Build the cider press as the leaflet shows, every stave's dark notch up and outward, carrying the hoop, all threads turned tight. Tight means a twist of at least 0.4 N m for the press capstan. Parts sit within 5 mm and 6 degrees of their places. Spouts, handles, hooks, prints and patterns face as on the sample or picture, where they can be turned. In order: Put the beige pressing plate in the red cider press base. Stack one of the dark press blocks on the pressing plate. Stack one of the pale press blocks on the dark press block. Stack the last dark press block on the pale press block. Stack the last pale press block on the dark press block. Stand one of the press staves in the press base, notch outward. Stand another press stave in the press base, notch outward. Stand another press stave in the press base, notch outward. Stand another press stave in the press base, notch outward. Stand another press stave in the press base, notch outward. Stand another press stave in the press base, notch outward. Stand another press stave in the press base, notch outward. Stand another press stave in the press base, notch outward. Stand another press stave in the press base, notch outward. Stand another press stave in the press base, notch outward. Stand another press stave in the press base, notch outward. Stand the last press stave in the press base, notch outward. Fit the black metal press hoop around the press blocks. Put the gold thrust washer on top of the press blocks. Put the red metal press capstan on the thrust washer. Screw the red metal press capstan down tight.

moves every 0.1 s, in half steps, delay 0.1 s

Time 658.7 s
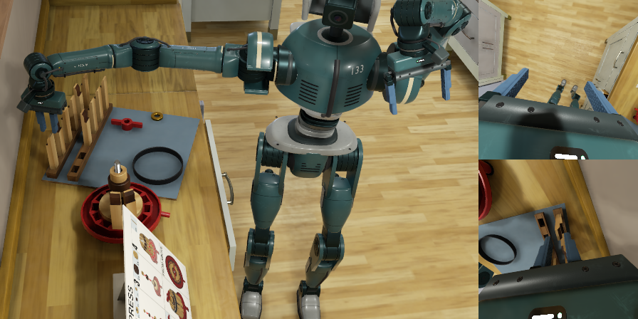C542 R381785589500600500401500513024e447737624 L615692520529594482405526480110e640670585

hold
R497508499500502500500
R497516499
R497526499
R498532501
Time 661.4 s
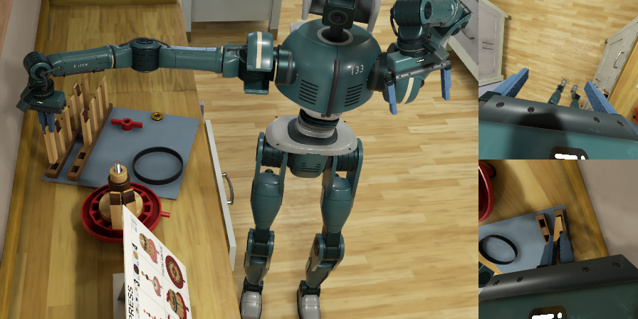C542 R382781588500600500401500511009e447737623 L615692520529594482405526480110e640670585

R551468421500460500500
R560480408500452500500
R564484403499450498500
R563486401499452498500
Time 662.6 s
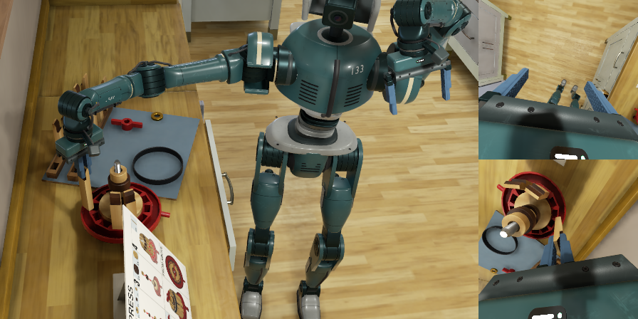C542 R419770531500600500435500424009e453738595 L615692520529594482405526480110e640670585

R545506458500472500500
R525506479
R506502494500496500500
hold
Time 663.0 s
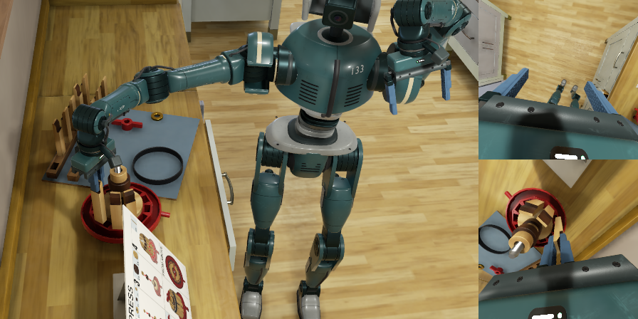C542 R429771521500600500453500412009e456738588 L615692520529594482405526481110e640670585

hold
hold
R505508509
R509516516
R509516516
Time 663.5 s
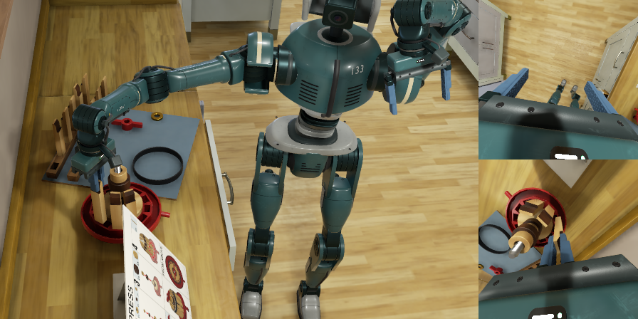C542 R430772522500600500453500412009e456738589 L615692520529594482405526480110e639670585

R508512509498500501500
R505514504
R501518502500500500500
R498522501
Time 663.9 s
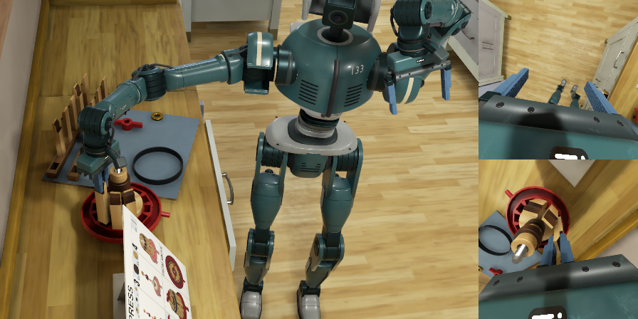C542 R431775524499600499453499412009e454740594 L615692520529594482405526480110e639670585

R500522500
R500514500
hold
hold
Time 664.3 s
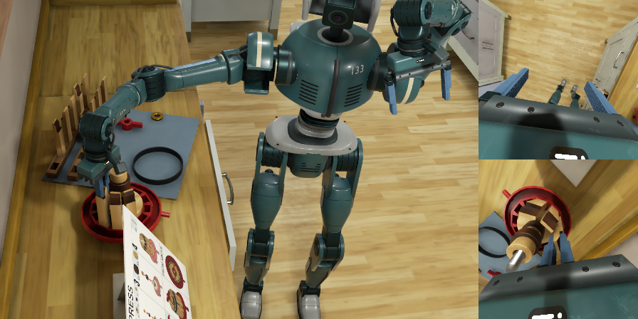C542 R431779524500600500453500412009e453741595 L615692520529594482405526480110e640670585

R500512500
R500524500
R500520500
hold
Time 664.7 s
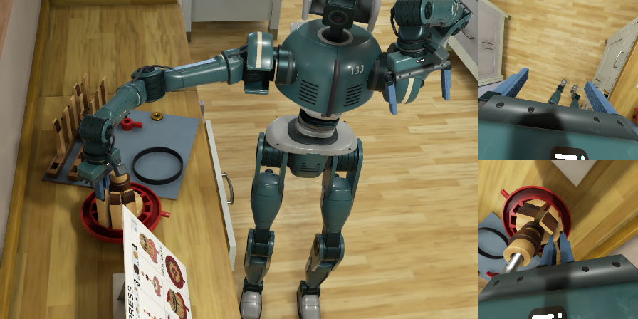C542 R431782524500600500453500412009e453742595 L615692520529594482405526480110e640670585

hold
hold
R498500501500500500515
hold
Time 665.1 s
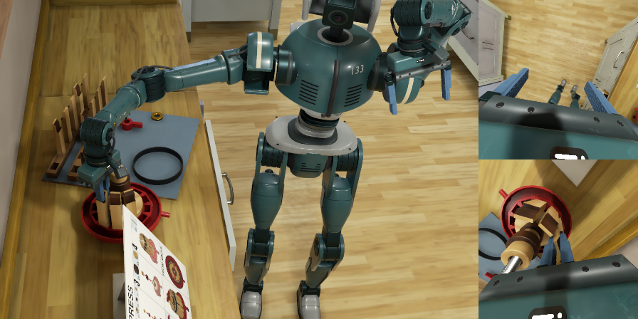C542 R431783524500600500453500412010e453742595 L615692520529594482405526480110e640670585

hold
hold
hold
hold
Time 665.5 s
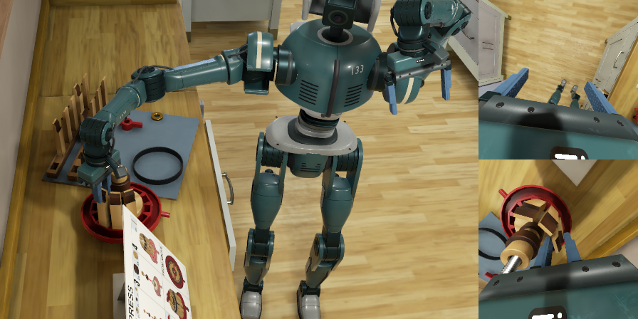C542 R431783525500600500453500412024e453742595 L615692520529594482405526480110e639670585

R502488499
R502474499
R500458500
R499448503
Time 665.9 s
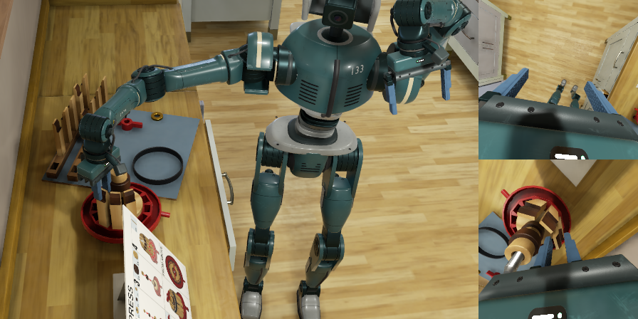C542 R431779524500600500453500412024e453741595 L615692520529594482405526480110e639670585

R493444511500504500500
R481452527500510500500
R463472556500524500500
R450494580500536500500
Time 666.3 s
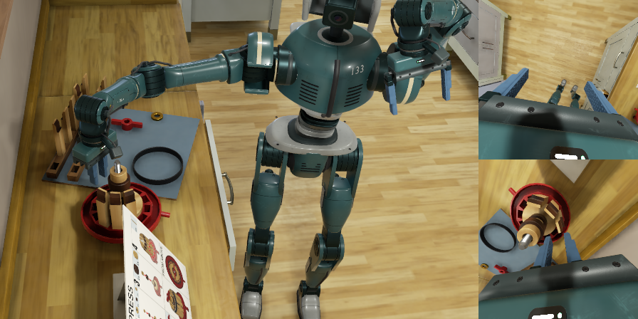C542 R428768528500600499448499415024e453738595 L615692520529594482405526480110e639670585

R443510593500542500500
R441518597500542500500
R441520597500542500500
R440522600500542500500
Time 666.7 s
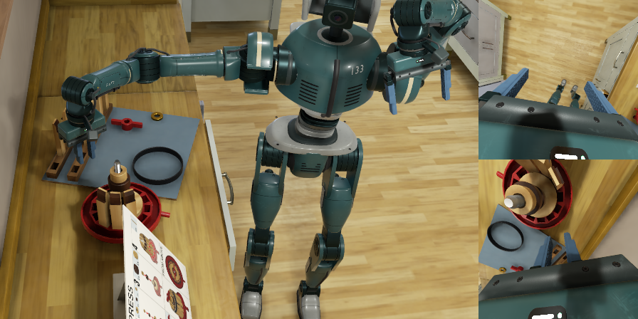C542 R416771548499600499425499434024e449738611 L615692520529594482405526481110e639670585

R439522598500540500500
R439520598500540500500
R441520597500540500500
R442522599502542499500
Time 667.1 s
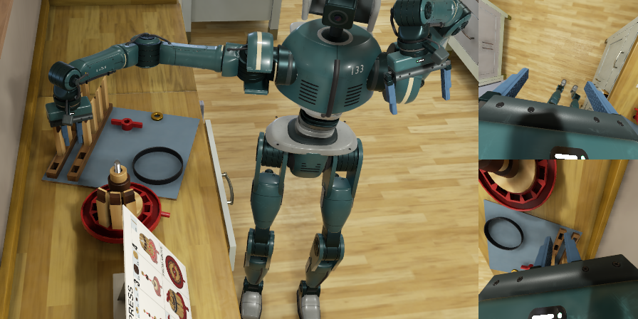C542 R403776570500600500408499460024e448735627 L615692520529594482405526480110e640670585

R442522599502542499500e505496541
R441520597500542500500
R441522594500540500500
R447524591500538500500
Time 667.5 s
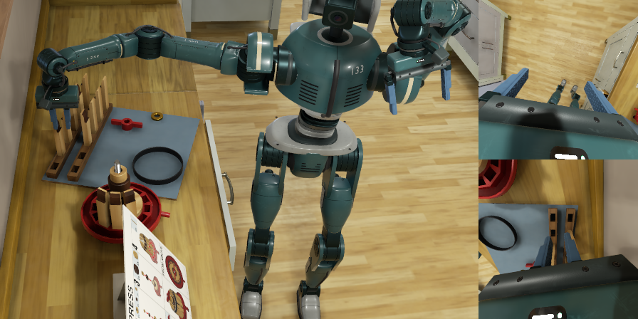C542 R390780591500600500400500491024e449734636 L615692520529594482405526480110e639671585

R457520574500530500500
R470516552501522502500
R485510525501512502500
hold
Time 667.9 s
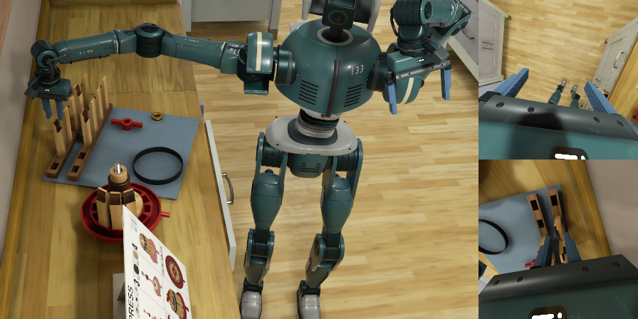C542 R382784605500600500401500512024e449733638 L615692520529594482405526480110e639671585

hold
hold
hold
R499508498
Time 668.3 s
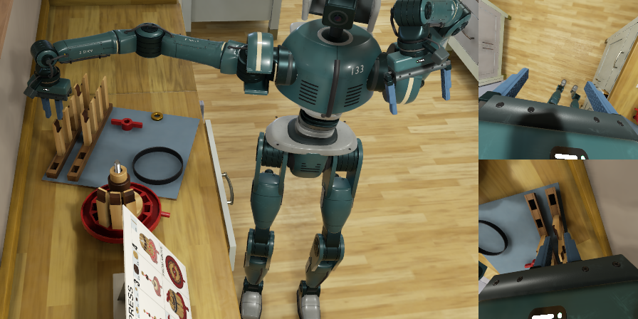C542 R381784605500600500401500512024e449733638 L615692520529594482405526480110e639671585

R499516498500498500500
R499526498
R500534500
R500534500
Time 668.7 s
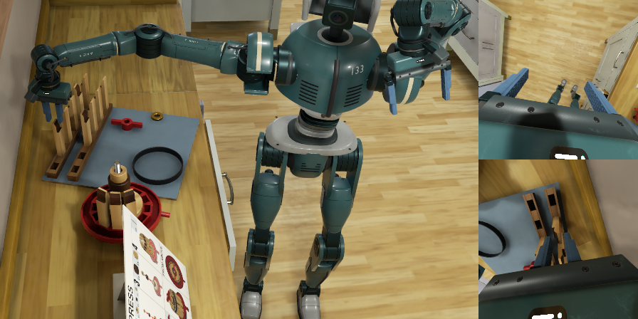C542 R381789605500600500401500512024e449734638 L615692520529594482405526480110e639671585

R500528500
R502520499
R500510500
R500504500
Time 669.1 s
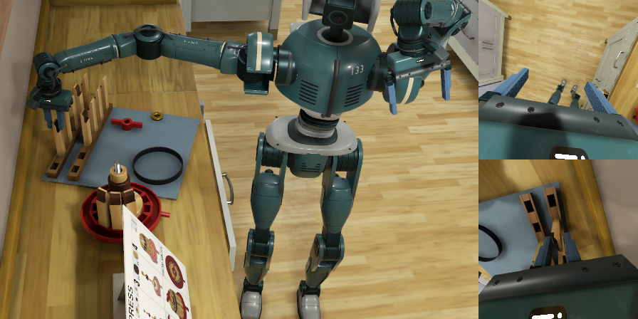C542 R381794605500600500401500512024e449734638 L615692520529594482405526480110e639671585

hold
R500500500
R500500500500500500476
hold
hold
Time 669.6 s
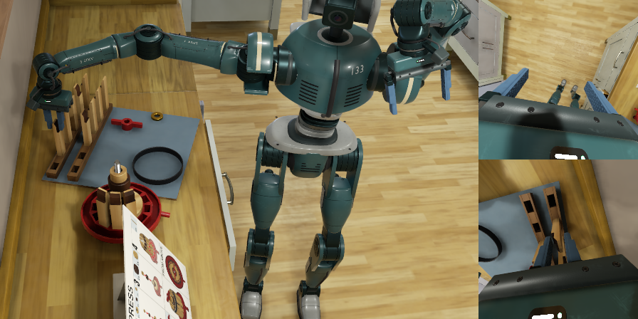C542 R381795605500600500401500512024e449734638 L615692520529594482405526480110e639671585

hold
hold
hold
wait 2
R500488500
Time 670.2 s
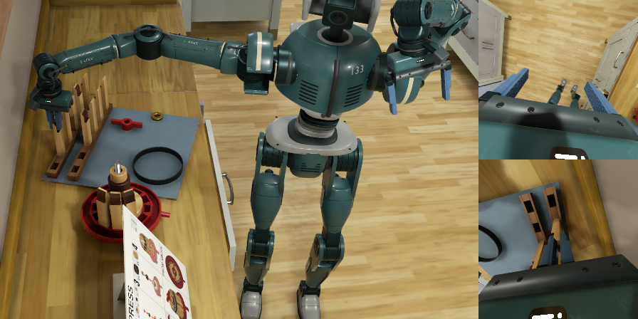C542 R381795605500600500401500512009e449734638 L615692520529594482405526480110e639671585

R500476500
R501460502
R502446499500502500500e501500502
R506438487500510500500
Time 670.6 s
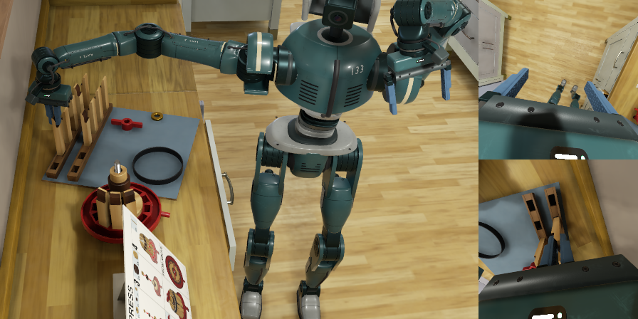C542 R381788605500600500401500512009e449734638 L615692520529594482405526480110e639671585

R514440469500524500500
R531454442500554500500
R544470417500582500500
R551482401500594500500
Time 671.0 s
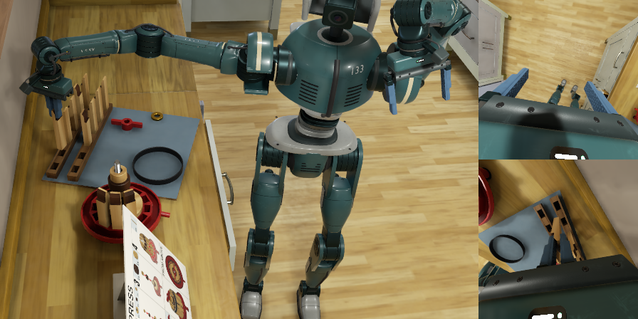C542 R386777596500600500408500540009e449733637 L615692520529594482405526480110e639670585

R555488396499598498500
R556488393499600498500
R556488393500600500500
R556490393500600500500
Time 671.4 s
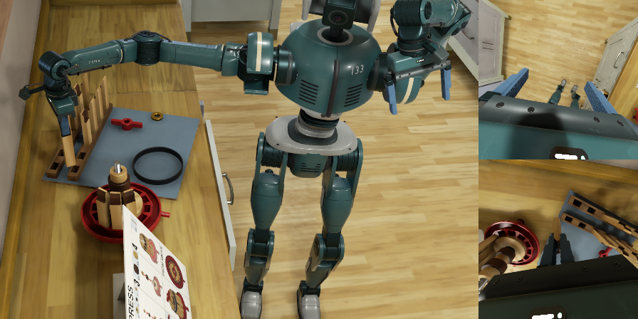C542 R398774573500600500458500591009e448734629 L615692520529594482405526480110e639670585

R556490393498602501500
R558490392498602501500
R557490395499600498500e511510420
R560494396499600498500e515504418
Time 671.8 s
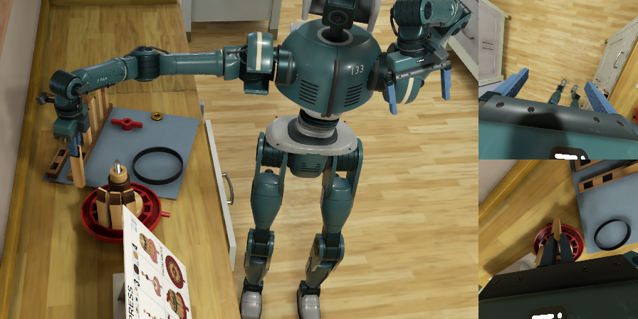C542 R409772553500600500521500598009e448738614 L615692520529594482405526480110e639670585

R559498403500594500500e518502423
R550502422500576500500
R534502448500556500500
R517502474500532500500
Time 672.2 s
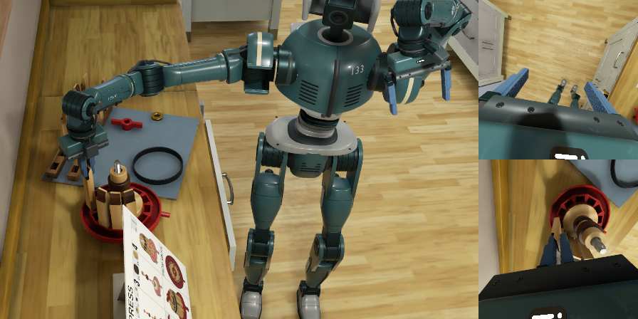C542 R422771532500600500580500560009e452739597 L615692520529594482405526481110e640670585

hold
R500500500
hold
hold
R505514504498500501500
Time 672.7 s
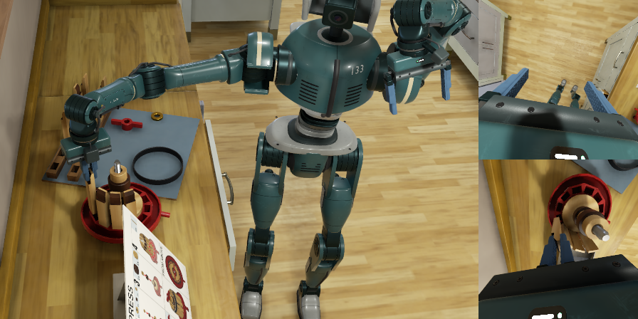C542 R423771530500600500585500553009e453739594 L615692520529594482405526480110e639670585

R508528507
R506530506
R501524502
R500522500
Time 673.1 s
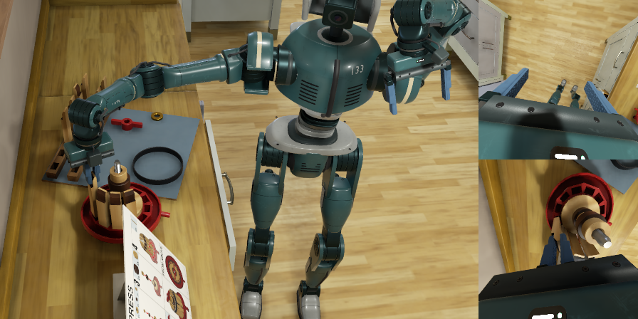C542 R424776531500600500585500553009e452741598 L615692520529594482405526480110e640670585

R500520500
R500512500
hold
hold
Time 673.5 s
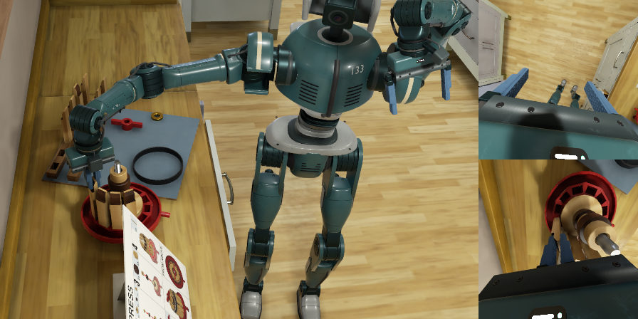C542 R424780531500600500585500553009e452742599 L615692520529594482405526480110e640670585

hold
R500512500
R500524500
R499520498
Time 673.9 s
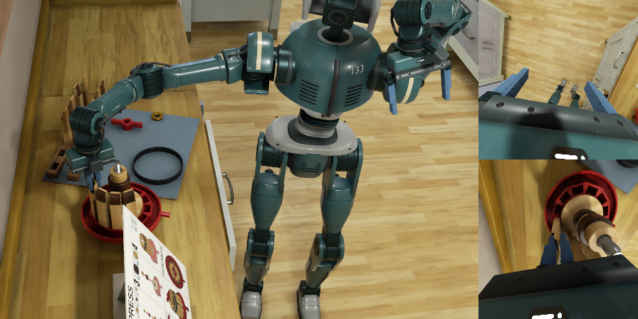C542 R425781531500600500585500553009e452742599 L615692520529594482405526480110e640670585

hold
hold
hold
R500502500498500501515
hold
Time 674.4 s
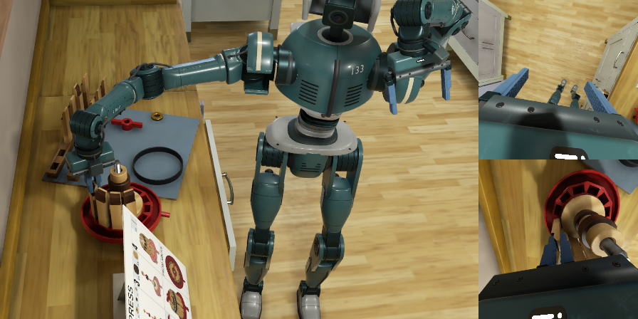C542 R424783531500600500585500553009e452743599 L615692520529594482405526480110e640670585

hold
hold
hold
hold
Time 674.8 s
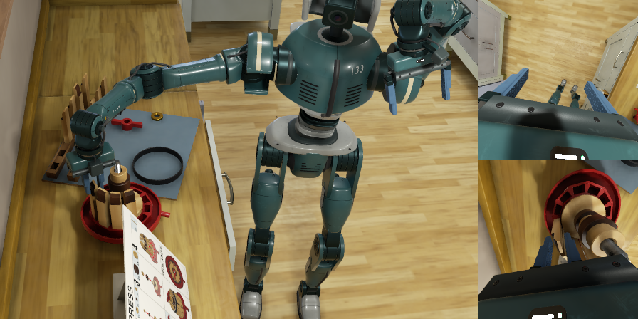C542 R424783531500600499585501553024e451743600 L615692520529594482405526480110e640670585

hold
R500488500
R500474500
R500458500
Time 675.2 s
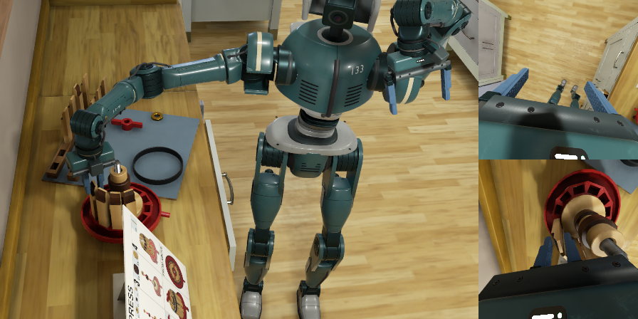C542 R424782531500600499585501553024e451743600 L615692520529594482405526480110e640670585

R500446500502498499500
R497444511502480499500
R494452522500460500500
R491470533500452500500
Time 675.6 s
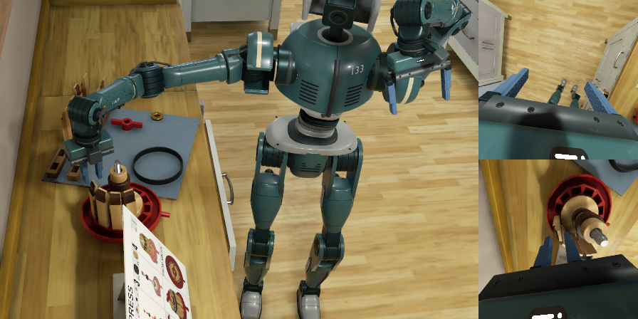C542 R424772531500600500582500558024e452740598 L615692520529594482405526480110e640670585

R489488537500452500500
R492498523500470500500
hold
hold
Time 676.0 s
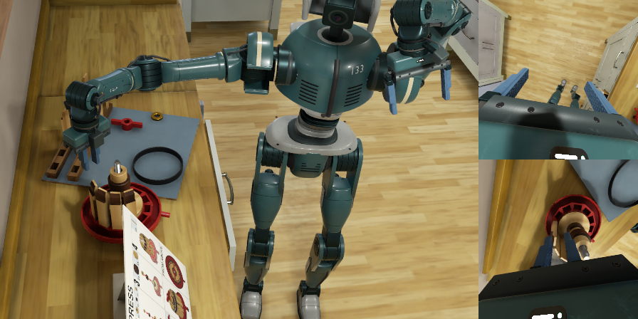C542 R422768538500600499560501580024e450739603 L615692520529594482405526480110e639670585

hold
R500500500500500500500
B500500495
B500501481
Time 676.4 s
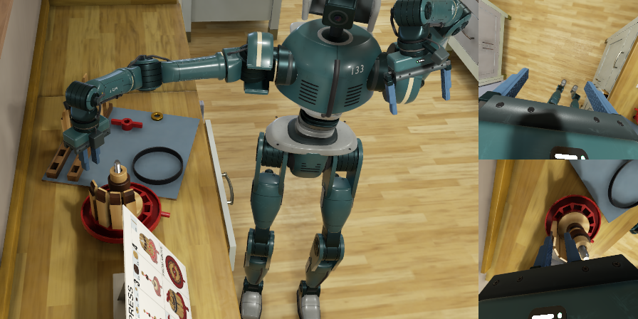C542 R422768538500600499560500580024e450739603 L615692520529594482405526480110e640670585

B500502463
B499502451
B499502451
B499502461
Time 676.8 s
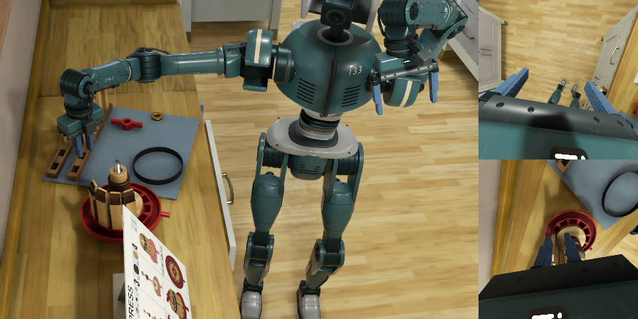C542 R415768553500600499567500574024e448739616 L604692518527594480404526489110e635670580

B500501479
hold
hold
hold
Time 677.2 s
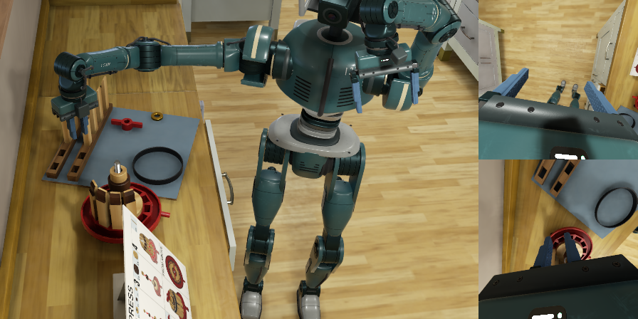C542 R409768567500600499573501569024e448739626 L596692517526594478403526497110e631670576

hold
R497504518500478500500
R492510535500452500500
R488518555500428500500
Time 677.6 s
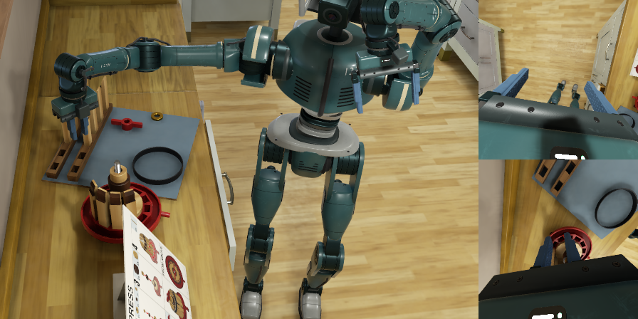C542 R409768567500600499568500573024e448739627 L596692517526594478403526497110e631670576

R486522571500412500500
R484524581501402502500
R485524582501398502500
R487524584500398500500
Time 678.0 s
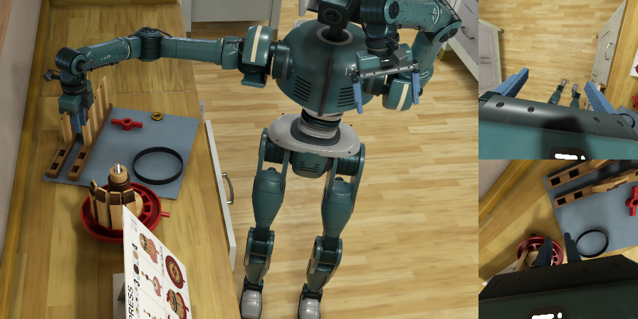C542 R406773582500600500513500599024e448737641 L596692517526594478403526497110e631670576

R484524583500398500500
R484524583500398500500e519480565
R485526582500398500500e521484560
R484526581503400501500e522488554
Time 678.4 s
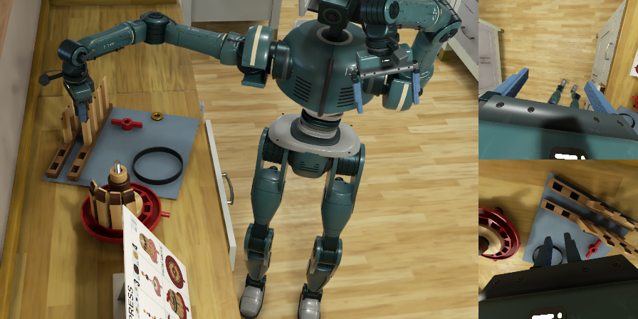C542 R403777597500600499449501586024e451732657 L596692517526594478403526497110e631671576

R486524575503404501500e519490545
R489522560500420500500e516494535
R492516542500442500500
R497508523500468500500
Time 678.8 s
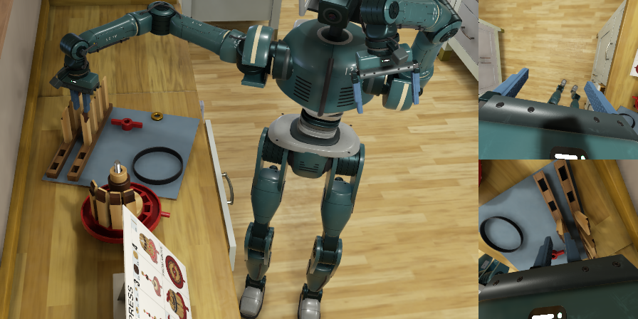C542 R400784615500600499403500526024e455730667 L596692517526594478403526497110e631670576

R500502507
hold
hold
hold
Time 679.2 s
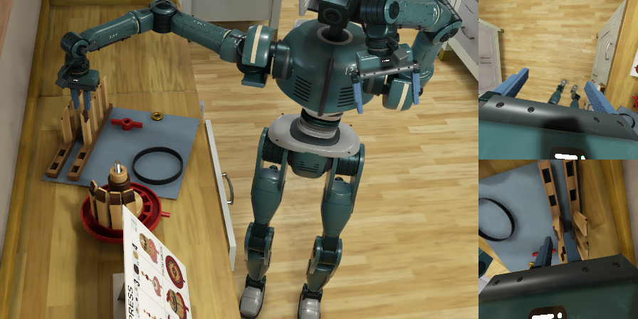C542 R400785618500600499401500512024e456730669 L596692517526594478403526497110e631670576

R500508500
R500516500502498499500
R500526500
R498532501
R500532500
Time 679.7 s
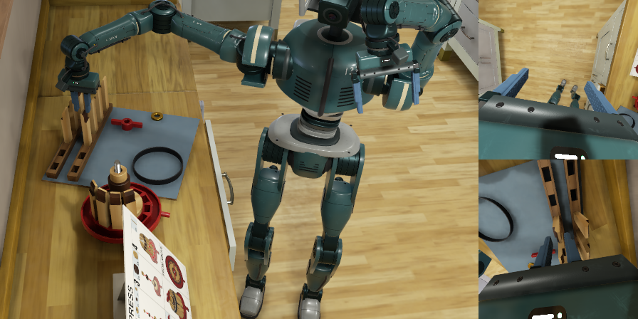C542 R400787618501600500401501511024e456730668 L596692517526594478403526497110e631670576

R500530500
R500520500
R500510500
hold
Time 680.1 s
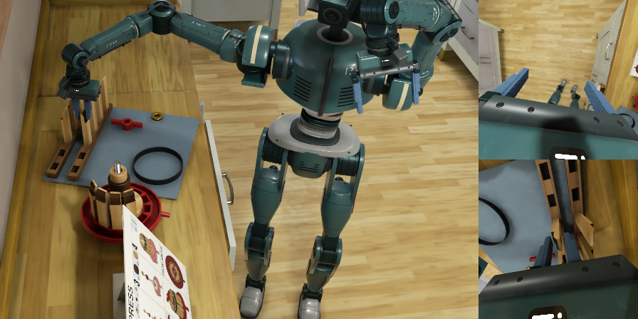C542 R400794618501600500401501512024e455730668 L596692517526594478403526497110e631670576

hold
R500500500500500500476
hold
hold
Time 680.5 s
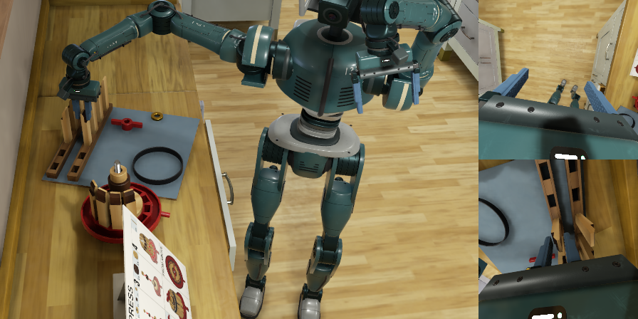C542 R400794618501600500401501512019e455730668 L596692517526594478403526497110e631670576

hold
hold
hold
R500490500
R500476500
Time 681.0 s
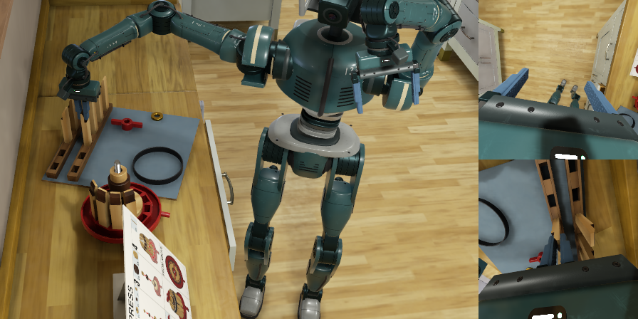C542 R400794618501600500401501512009e455730668 L596692517526594478403526497110e631670576

R500460500
R503446498
R513440483500502500500e500502500
R530442464500504500500
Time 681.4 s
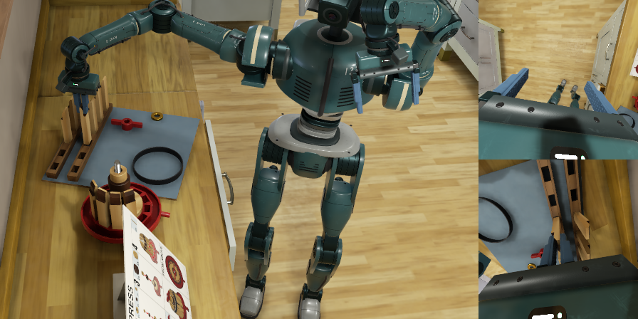C542 R400786618500600500401500512009e456729668 L596692517526594478403526497110e631670576

R550454434500508500500
R569468411500512500500
R578476399500512500500
R578480399499512498500
